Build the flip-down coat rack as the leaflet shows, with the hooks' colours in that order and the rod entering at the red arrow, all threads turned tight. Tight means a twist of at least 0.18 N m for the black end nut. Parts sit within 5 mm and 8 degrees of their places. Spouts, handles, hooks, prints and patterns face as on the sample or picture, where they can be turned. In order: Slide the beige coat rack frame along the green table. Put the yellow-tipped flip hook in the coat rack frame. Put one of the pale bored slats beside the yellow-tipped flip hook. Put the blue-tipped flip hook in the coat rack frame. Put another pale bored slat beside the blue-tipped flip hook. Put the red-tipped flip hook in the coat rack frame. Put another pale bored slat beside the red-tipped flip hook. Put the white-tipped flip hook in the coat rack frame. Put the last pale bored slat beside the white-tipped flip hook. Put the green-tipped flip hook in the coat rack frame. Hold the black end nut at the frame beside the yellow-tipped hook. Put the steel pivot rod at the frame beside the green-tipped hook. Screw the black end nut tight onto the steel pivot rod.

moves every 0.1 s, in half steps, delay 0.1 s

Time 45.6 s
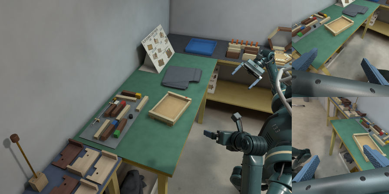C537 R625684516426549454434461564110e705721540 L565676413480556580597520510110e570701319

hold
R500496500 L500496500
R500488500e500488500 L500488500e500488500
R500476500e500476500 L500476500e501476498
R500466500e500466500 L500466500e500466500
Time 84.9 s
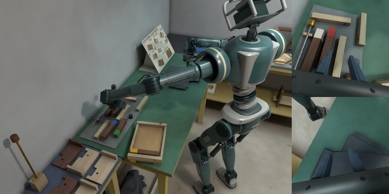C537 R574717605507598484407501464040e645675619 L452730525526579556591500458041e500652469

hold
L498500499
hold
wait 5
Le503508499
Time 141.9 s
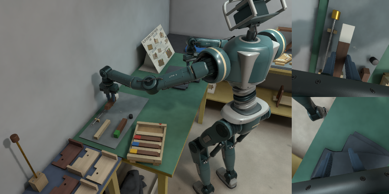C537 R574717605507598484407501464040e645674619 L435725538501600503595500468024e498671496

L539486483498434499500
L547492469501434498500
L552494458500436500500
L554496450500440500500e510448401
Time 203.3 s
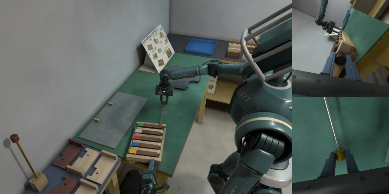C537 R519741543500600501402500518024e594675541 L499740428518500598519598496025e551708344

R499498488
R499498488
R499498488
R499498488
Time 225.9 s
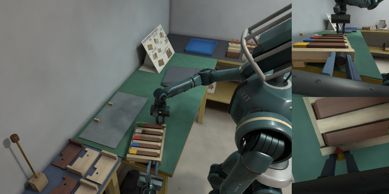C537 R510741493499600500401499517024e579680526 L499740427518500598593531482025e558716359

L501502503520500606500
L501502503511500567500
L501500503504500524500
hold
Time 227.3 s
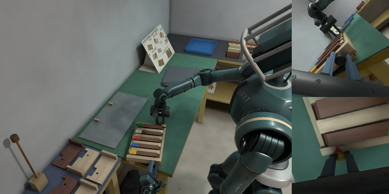C537 R510741493499600500401499516024e578681526 L499740426518500598550586491025e559717359

L500502504482500408500
L500502504480500390500
L501502503478500389500
L500502500478500389500
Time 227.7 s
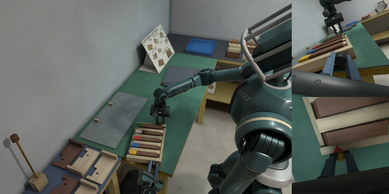C537 R510741493499600500401499517024e578680526 L499740427518500598587547484025e559716359

L502502501478500389500
L502502501479500387500e497498497
L502502501479500387500
L502502501478500389500
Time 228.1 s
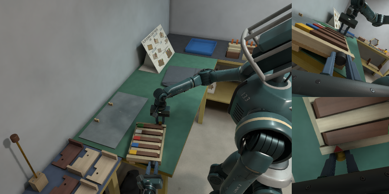C537 R510741493499600500401499517024e578680526 L499740427519500598592465483025e558716357

L502502501478500389500
L502502501479500387500e496498494
L502500501479500387500
L502500501478500389500
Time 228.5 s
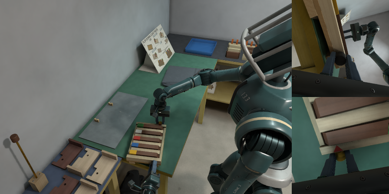C537 R510741493499600500401499516024e578680526 L499740427519500598535406493025e557715355

L502500501480500390500
R500498500500502500500 L502500501480500390500e496498494
L502500501479500387500
L500498500479500387500
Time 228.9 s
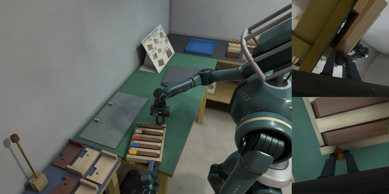C537 R510741493499600500401499516024e578680526 L499740427519500598454411509025e556714353

L500498500478500389500
L500498500480500390500
L499498502480500390500e495496491
L499498502478500389500
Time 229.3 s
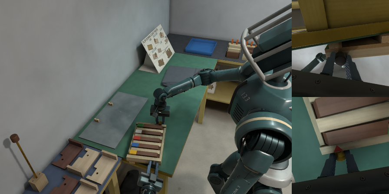C537 R510741493500600500401500516024e578680526 L499740427519500598404477518025e555712350

L500498500478500389500
L500498500479500387500
L500500500479500387500e493494490
L499500502480500390500
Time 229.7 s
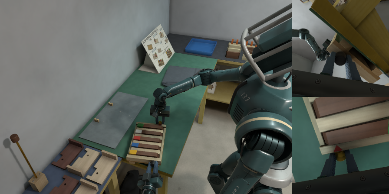C537 R510741493499600500401500517024e578680526 L499740427519500598420558515025e553711347

L499500502480498390500
L499498502478500389500
L499498502479500396500
L500500500488498435500
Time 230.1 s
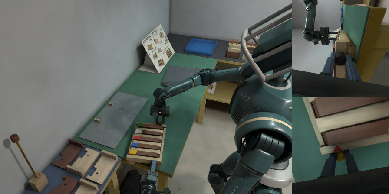C537 R510741493499600500401500517024e578681526 L499740427519500598490599502025e551709344

L500500500496498476500
hold
hold
L502500505
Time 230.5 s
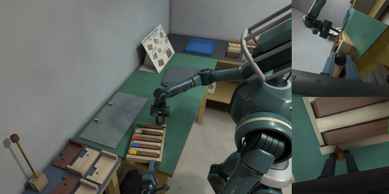C537 R510741493499600500401499517024e578681526 L499740427518500598519598496025e550708343

L502500510
hold
hold
L501500507509502548500e509510515
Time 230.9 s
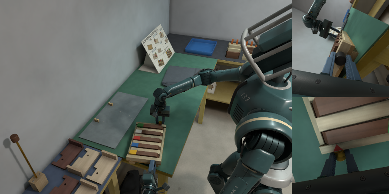C537 R510741494499600500401499517024e579680526 L499740427518500598519598496025e550708343

L503500508519502594500
L504500506522500611500
L504500506523500614500
L502500505522500616500
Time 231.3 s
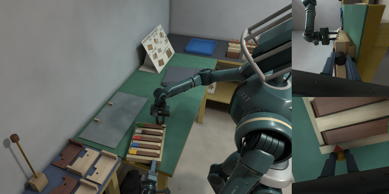C537 R510741494499600500401499517024e579681526 L499740427518500598466594506025e552710346

L502500505522500616500
L502500505522500616500
L504500506523500614500e513512519
L504500506523500614500
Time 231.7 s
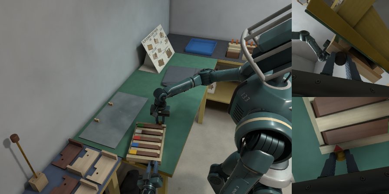C537 R510741494499600500401499517024e579681526 L499740427519500598408534518025e553712348

L504500506523500614500
L502500505522500616500
L502500505522500616500
L502500505523500614500
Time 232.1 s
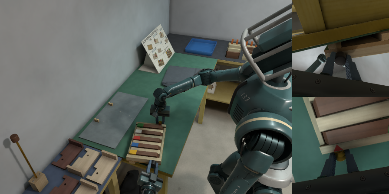C537 R510741494499600500401499517024e579681526 L499740427519500598414451517025e555713351

L505500504523500614500e511508518
L505500504523500614500
L502500505523500614500
L503500503522500616500
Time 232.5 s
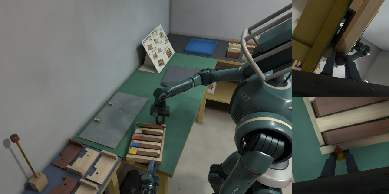C537 R510741494499600500401499517024e579680526 L499740427519500598480402504025e556714354

L503500503522500616500
L502502505523500614500
L502502505523500614500e508506517
L503502503522500616500
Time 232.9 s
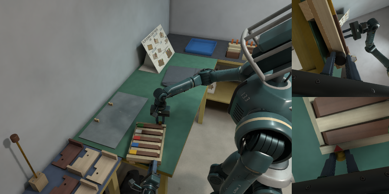C537 R510741494499600500401499517024e579680526 L499740427519500598560421488025e557715356

L503502503523500614500
L503502503523500614500
L503502503521500613500
L503502503521500613500
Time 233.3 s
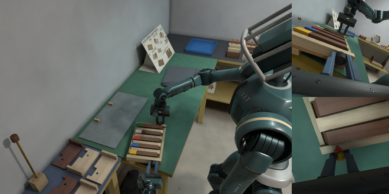C537 R510741494499600500401499517024e578680526 L499740427519500598598495481025e558716358

L503502503522500616500e506504516
L503502503522500616500
L503502503520500606500
L503500503513500568500
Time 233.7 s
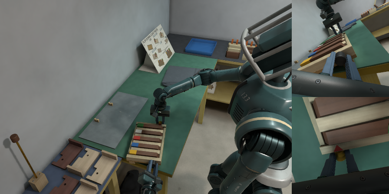C537 R510741494499600500401499517024e578680526 L499740427518500598568572487025e559717360

hold
hold
hold
L501502503
L499500497
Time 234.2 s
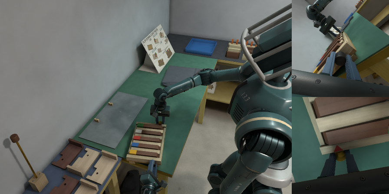C537 R510741494499600500401499517024e578680526 L499740427518500598544590492025e559717360

L499500493
L499500488
hold
L500500491
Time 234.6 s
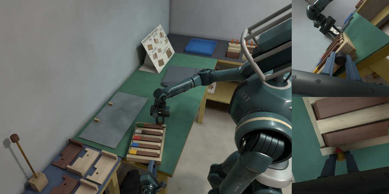C537 R510741493499600500401499517024e578680526 L499740426518500598544590492025e559716360

hold
L499502493
hold
hold
L500500500490500454500
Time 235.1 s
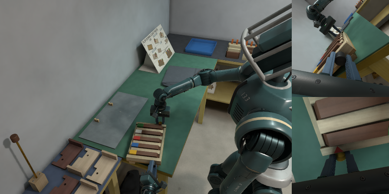C537 R510741493499600500401499517024e578680526 L499740426518500598544590492025e559716360

L502500505482500408500e500500500
L502502505478500389500
L501502503479500387500
L501502503479500387500
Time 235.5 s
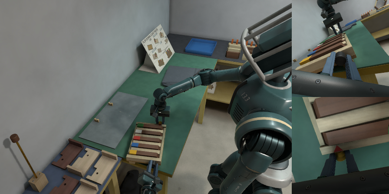C537 R510741493500600500401500517024e578680526 L499740427518500598583553484025e559716359

L501502503479500387500e498500495
L501502503477500386500
L502502501477500386500
L502502501479500387500e498498495
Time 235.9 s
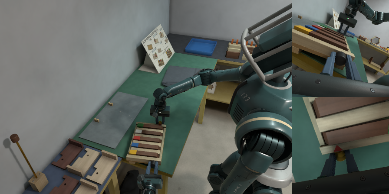C537 R510741493500600500401500517024e578680526 L499740427519500598594470482025e558716357

L502502501479500387500
L502502501479500387500
L502500501479500387500
L502500501479500387500e499498493
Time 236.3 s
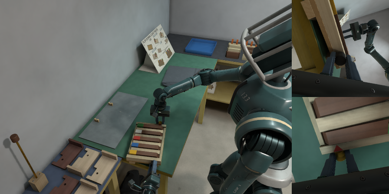C537 R510741493500600500401499517024e578680526 L499740427519500598539408492025e557715355

L502500501479500387500
L501500503479500387500
L501500503479500387500
L501498503479500387500
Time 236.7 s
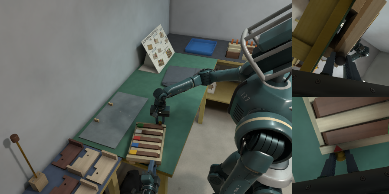C537 R510741493500600500401499517024e578680526 L499740427519500598457410508025e556714353

L501498503479500387500e497498492
L501498503479500387500
L501498503479500387500
L501498503479500387500
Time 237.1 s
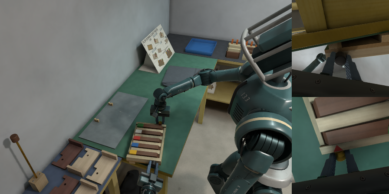C537 R510741493500600500401500517024e578680526 L499740427519500598405475518025e555713351

L499498502478500389500
L499498502478500389500e493494490
L499498502479500387500
L501498503479500387500
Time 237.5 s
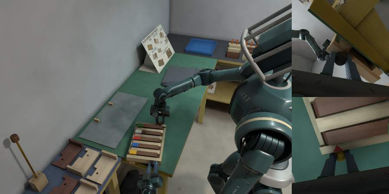C537 R510741493500600500401500517024e578680526 L499740427519500598419557515025e554711348

L501498503479500387500
L498498504479500387500
L498498504479500396500e493492492
L499498502488500435500
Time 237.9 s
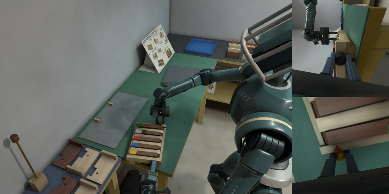C537 R510741494500600500401500517024e578680526 L499740427518500598490599502025e551709344

L501500503496498476500
hold
L501498503500500500500
hold
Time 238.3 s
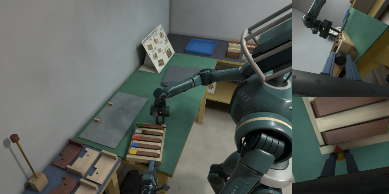C537 R510741494500600500401500517024e578680526 L499740427518500598519598496025e551708344

hold
L501500507
L501500512
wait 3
L502498510511500549500
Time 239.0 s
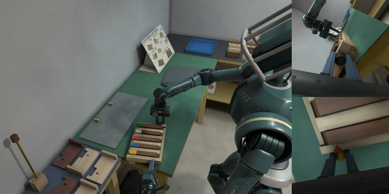C537 R510741494500600500401500517024e579680526 L499740427518500598520598496025e551708344

L503498508518500596500
L503500508521500613500
L503500508522500616500
L503500508522500616500
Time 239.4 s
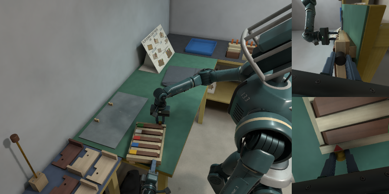C537 R510741494499600500401499517024e579680527 L499740427518500598466594506025e552710345

L503498508522500616500e512514521
L503500508522500616500
L504500506522500616500
L504500506522500616500
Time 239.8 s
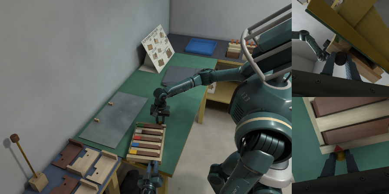C537 R510741494499600500401499517024e579680527 L499740427518500598408535517025e554712349

L502500505522500616500
L501500507522500616500
L501500507522500616500
L504500506522500616500e511510520
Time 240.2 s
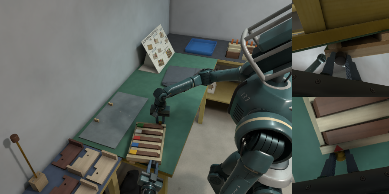C537 R510741494500600500401500517024e579680526 L499740427519499598414452516025e555713351

L504500506522500616500
L504500506522500616500
L502500505522500616500
L502500505522500616500
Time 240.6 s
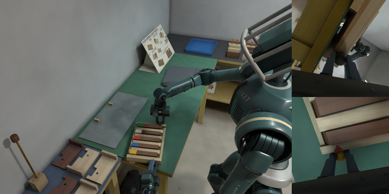C537 R510741494500600500401500517024e579680526 L499740427519500598479402504025e556714354

L502500505522500616500
L502500505524500616500
L502502505524500616500e508508517
L502502505522500616500
